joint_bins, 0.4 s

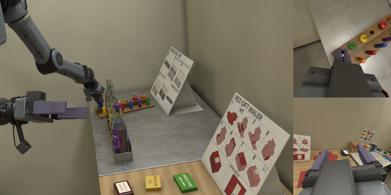R joints -33 29 2 134 22 -15 -8, 459 -365 464, 99 -13 3, -13 -87 47, 94. L joints 13 22 86 47 7 -37 -17, 176 831 66, 11 52 -85, 98 -21 0, 9. Torso joints 633. Base. Camera 786 -1239 788, -16 93 -32, 99 14 -9

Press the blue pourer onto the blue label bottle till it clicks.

128 128 128 128 128 128 128 255 128 121 126 149 131 114 127 0 128 128 128 128
